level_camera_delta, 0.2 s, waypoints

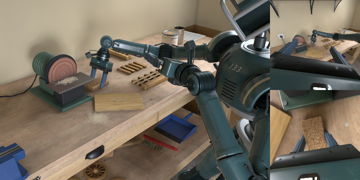R -168 691 1354, -22 94 -26, -77 0 64, 61. L 104 378 916, -40 7 91, 88 31 36, 110. Camera 711, 1 47 88, 100 -3 0

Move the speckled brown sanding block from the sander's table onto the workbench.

R501474504500501500492
